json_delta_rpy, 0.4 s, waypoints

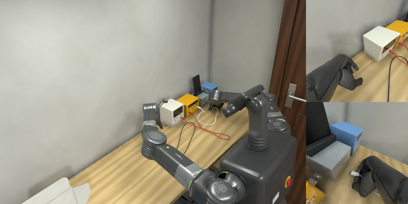R 617 -561 -4, 38 3 -93, 7 -100 0, 2, tips 18 34 106, 19 58 108, 6 44 66, -10 40 60, -21 40 53. L 659 -95 94, -21 -33 -92, -95 27 12, 14, tips 15 -27 124, 15 -68 125, 6 -43 74, -10 -40 66, -22 -39 60. Base. Camera -257 757 1012, 64 -57 -52, -70 -71 -7

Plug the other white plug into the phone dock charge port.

{"right": {"position": {"x": 5.2, "y": 2.6, "z": 22.3}, "rotation": {"roll": 2.0, "pitch": -8.7, "yaw": -2.2}, "grip": 0.00, "thumb": {"thumb_x": -0.1, "thumb_y": 4.1, "thumb_z": -2.1}, "index": {"index_x": 0.6, "index_y": -4.3, "index_z": -1.9}, "middle": {"middle_x": 0.0, "middle_y": 1.5, "middle_z": -3.1}, "ring": {"ring_x": 0.1, "ring_y": 1.8, "ring_z": -3.0}, "little": {"little_x": 0.0, "little_y": 1.4, "little_z": -1.8}}, "left": {"position": {"x": 0.2, "y": -0.4, "z": -0.2}, "rotation": {"roll": 0.0, "pitch": -0.3, "yaw": 0.4}, "grip": 0.15, "thumb": {"thumb_x": 0.0, "thumb_y": 0.6, "thumb_z": 0.0}, "index": {"index_x": -0.7, "index_y": -0.1, "index_z": 0.0}, "middle": {"middle_x": -0.2, "middle_y": -0.2, "middle_z": 0.3}, "ring": {"ring_x": 0.0, "ring_y": -0.1, "ring_z": 0.0}, "little": {"little_x": 0.1, "little_y": -0.2, "little_z": -0.3}}, "base": {"forward": 0.1, "left": -0.2, "turn_left": 0.0}}
